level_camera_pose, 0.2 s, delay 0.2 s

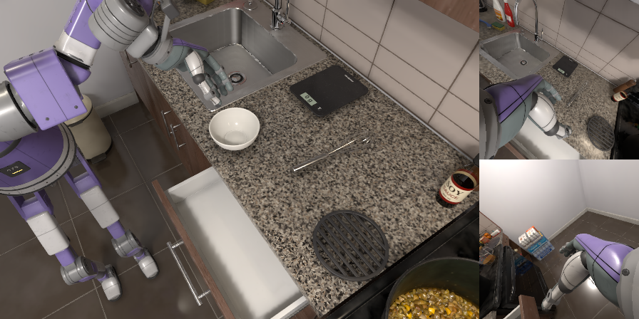R -425 534 94, 82 57 -1, -20 27 -94, 96, tips 15 -12 123, 21 106 124, 4 106 125, -13 107 122. L -56 458 488, 57 70 -43, -20 -39 -90, 59, tips 15 -9 124, 21 -84 126, 4 -84 125, -12 -84 122. Camera 1719, -4 81 58, 100 4 0
R394633274582557499480527406096t500500500i500500500m500500500r500500500 L486615372557570457480461410059t500500500i500500500m500500500r500500500

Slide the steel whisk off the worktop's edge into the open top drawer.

L505630377557577471495467406041t500484499i500510500m500508500r500503500
